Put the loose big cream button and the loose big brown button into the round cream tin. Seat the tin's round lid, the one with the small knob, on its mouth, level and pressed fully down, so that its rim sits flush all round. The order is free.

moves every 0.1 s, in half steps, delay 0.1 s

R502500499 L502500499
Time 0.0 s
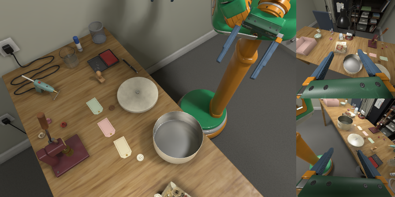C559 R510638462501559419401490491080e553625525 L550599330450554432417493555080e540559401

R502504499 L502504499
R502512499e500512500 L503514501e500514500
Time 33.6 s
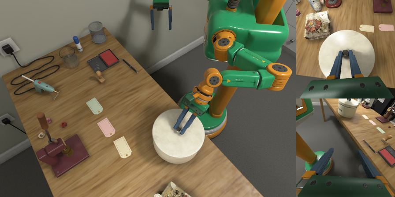C559 R510678462501559419401490491080e553665525 L521679321458579456428500569020e598633349

L501514502
L502512504
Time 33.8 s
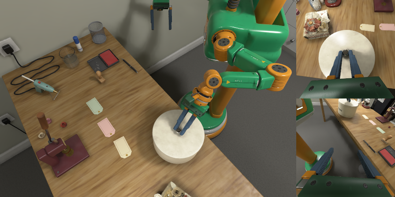C559 R510678462501559419401490491080e553665525 L521681321458579456428500569020e598633349

L503506503
L503502501
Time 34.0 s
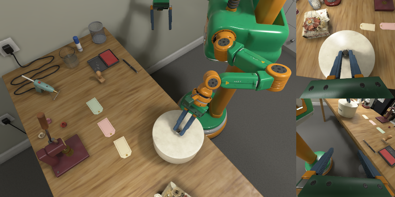C559 R510678462501559419401490491080e553665525 L521682321458579456428500569020e598633348

hold
hold
hold
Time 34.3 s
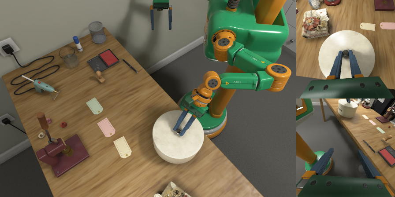C559 R510678462501559419401490491080e553665525 L521682321458579456428500569020e598633349

L503498501500500500516
hold
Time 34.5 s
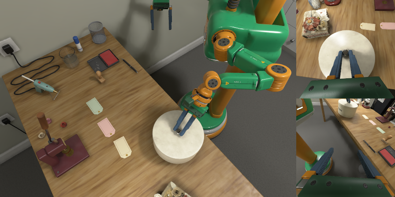C559 R510678462501559419401490491080e553665525 L521682321458579456428500569022e598633349

hold
L501500502
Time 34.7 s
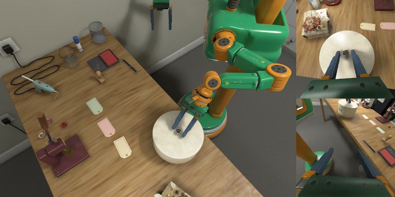C559 R510678462501559419401490491080e553665525 L521682321458579456428500569036e598633349

L501504502
L503508501
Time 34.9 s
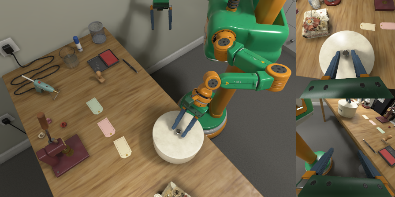C559 R510678462501559419401490491080e553665525 L521682321458579456428500569036e598633348

L503510501
L503510501
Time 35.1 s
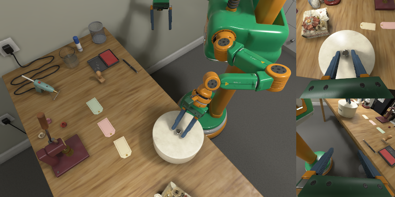C559 R510678462501559419401490491080e553665525 L521683321458579456428500569036e598633348

L503512501
L503512501
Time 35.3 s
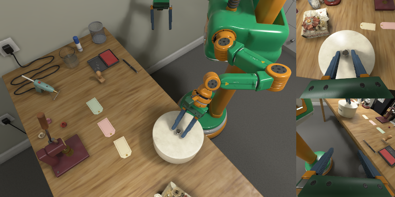C559 R510678462501559419401490491080e553665525 L521684321457578455428500569036e598633348

L503514501
hold
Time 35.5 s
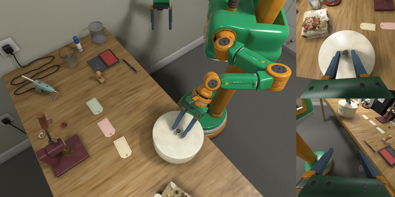C559 R510678462501559419401490491080e553665525 L521684321457578455428500569036e598634348

hold
L502492499
L501466497503500497527
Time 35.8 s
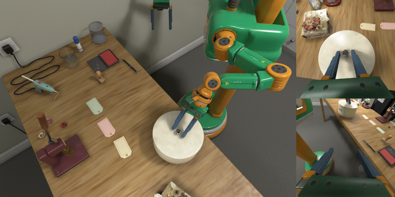C559 R510678462501559419401490491080e553665525 L521684321457578454428500569036e598634349

L497436493e492492497
L495418489500500500530
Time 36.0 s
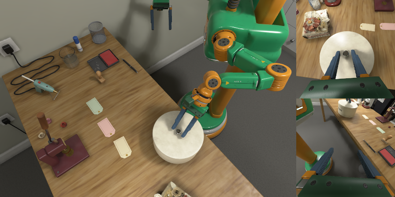C559 R510678462501559419401490491080e553665525 L521681321458579455428500569039e598632349

L490412483
L488416477
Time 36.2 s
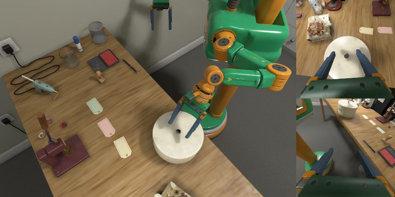C559 R510678462501559419401490491080e553665525 L520672320458579456428500569069e596631348

L488432479
L491448484
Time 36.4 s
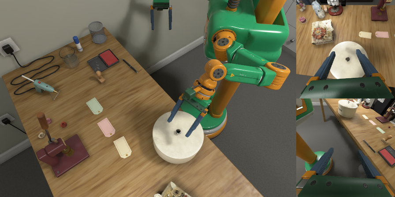C559 R510678462501559419401490491080e553665525 L519663317458579456428500569069e593629347

L496470491
hold
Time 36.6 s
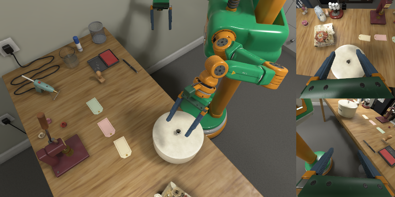C559 R510678462501559419401490491080e553665525 L517657315458580456428500569069e591627347

hold
L503498501
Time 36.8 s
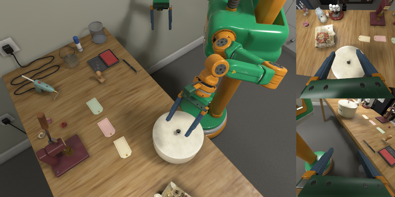C559 R510678462501559419401490491080e553665525 L517656315458579456428500569069e590627346

hold
hold
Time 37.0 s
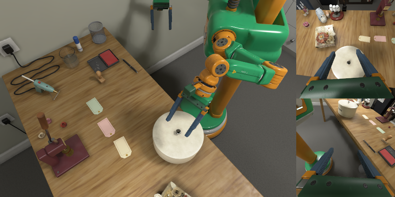C559 R510678462501559419401490491080e553665525 L517656315457579456428500569069e590627346

hold
hold
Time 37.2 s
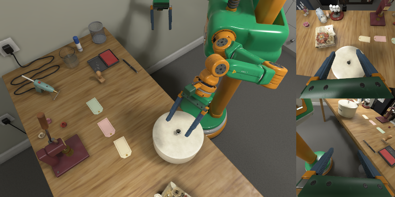C559 R510678462501559419401490491080e553665525 L517656315457579456428500569069e590627347

hold
hold
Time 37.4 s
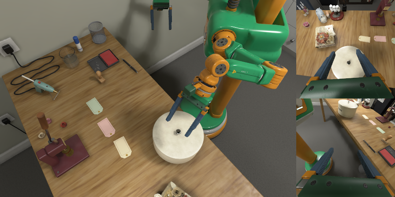C559 R510678462501559419401490491080e553665525 L517656315457579456428500569069e590627347

hold
hold
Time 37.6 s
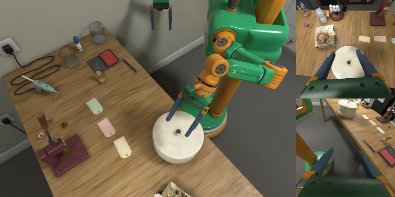C559 R510678462501559419401490491080e553665525 L517656315457579456428500569069e590627347

done
